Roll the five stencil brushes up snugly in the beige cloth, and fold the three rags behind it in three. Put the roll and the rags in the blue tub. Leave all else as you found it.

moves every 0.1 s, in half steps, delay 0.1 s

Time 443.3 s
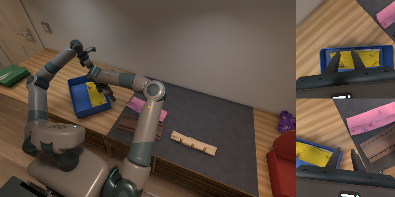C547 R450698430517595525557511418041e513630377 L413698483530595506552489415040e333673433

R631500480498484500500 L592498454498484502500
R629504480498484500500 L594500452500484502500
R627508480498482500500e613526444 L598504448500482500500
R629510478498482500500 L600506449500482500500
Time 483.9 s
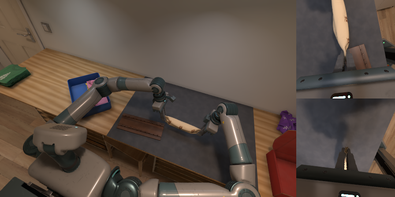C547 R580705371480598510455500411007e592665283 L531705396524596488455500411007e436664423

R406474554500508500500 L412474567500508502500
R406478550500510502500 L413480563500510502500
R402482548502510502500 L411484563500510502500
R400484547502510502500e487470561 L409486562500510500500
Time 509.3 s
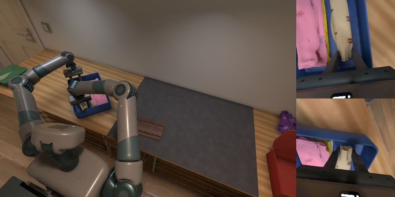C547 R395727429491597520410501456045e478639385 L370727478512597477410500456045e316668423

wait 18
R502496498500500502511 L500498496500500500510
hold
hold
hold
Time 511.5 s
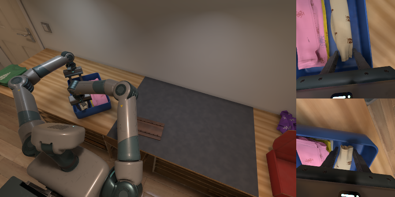C547 R395727429490597520410500456056e478639385 L370727478512597477410500456055e316668423

R500498496500500500510 L500498498500500500511
hold
hold
hold
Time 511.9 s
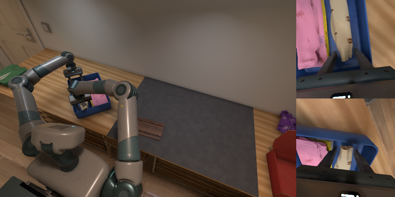C547 R395727429490597520410500456066e478639385 L370727478511596476410500456066e316668423

R502478496 L500478500
R503458494 L500456500
R505436492 L500432502
R505424490 L500420504
R505416489 L498416504
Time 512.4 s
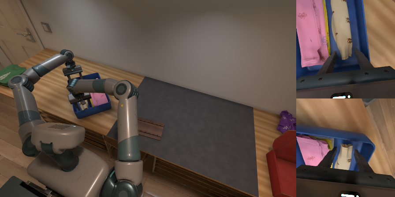C547 R395722428490597520410500456066e479637384 L370722479512596476410500456066e317667423

R505416490 L498416504e523462507
R503416488 L498416504
R503418490 L498416504
R505424490 L498424504
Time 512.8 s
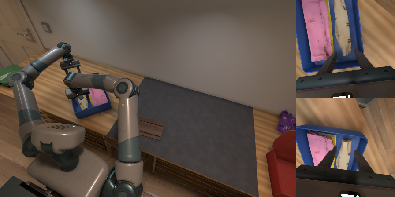C547 R395709427490597520410500456066e480631381 L370709480512596477410500456066e319661424

R505436492 L498436502e524466505
R503458492 L500458500
hold
L500490498
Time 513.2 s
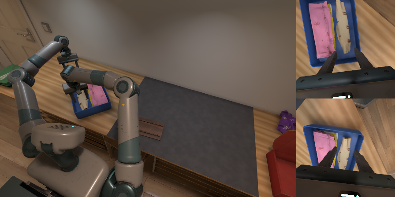C547 R396699426490597520410500456066e481626378 L369699481512597476410500456066e322656424

hold
hold
hold
R523492492500494496508 L501490492502496500507
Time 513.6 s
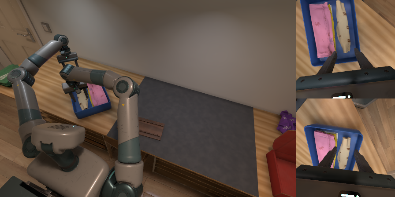C547 R396698426490598520410500456066e481626378 L369698481512596476410500456066e323655424

R546484485501486492516 L500484486504490498515
R573476480501480490500 L498476480506486499500
R591470474499478488507 L497468474506486497508
R610464470499478488500 L495462469506486497500
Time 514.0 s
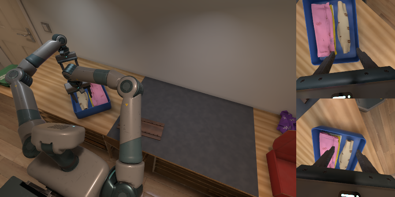C547 R403695424492598520414503450089e485624377 L369696479513597479412501452089e321655423

R620460467499478488508 L496460465504484496508
R631458464499478488500 L494458463504484498500
R637456463497478488508e607478463 L494456461504484498507
R641456461498478486500 L492454459506484499500
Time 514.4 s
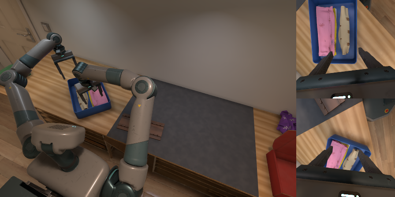C547 R422689420496598519421509439105e501621374 L368689474516597483417504445104e315654419

R641454461498478486507 L492454459506484497508
R637456461500478486500 L492454461506484497500
R633456462499478488508 L494456463504484496508
R624460465497478488500 L494458465504486498500e480490478
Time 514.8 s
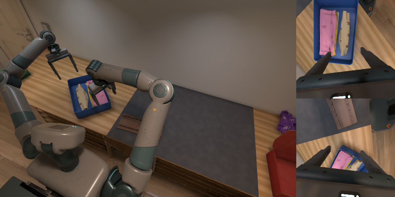C547 R445682414501598519430514430120e519618366 L367682468519598489422508437120e310653414

R614464468497478488508 L496462467504486498508
R598468472498478486500 L495466473504486498500
R581474477500480486500 L496472477504486496500
R554482486499486490500 L498482486504488498500
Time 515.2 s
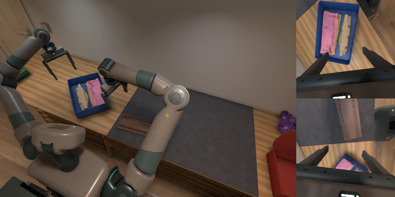C547 R463677410505598518441518422128e533618358 L366677464521598493428510431128e306652410

L499490490
hold
R504498496 L500496496500500500500
hold
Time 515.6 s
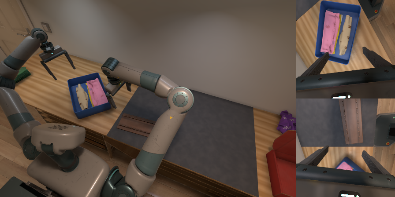C547 R468675409508598518445520419128e537618356 L365675463521598495431512429128e304652409

hold
R500498496 L502498496
hold
L502498498
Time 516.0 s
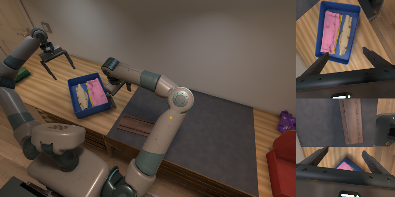C547 R468675409508598518445520419128e537618356 L365675462522598495431512429128e304652409

hold
hold
hold
hold
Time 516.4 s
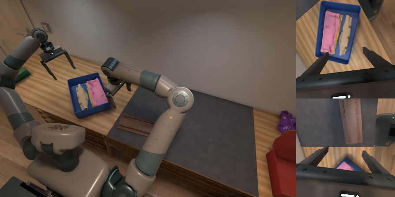C547 R468675409508598518445520419128e537618356 L365675463522598495431512429128e305652409

done
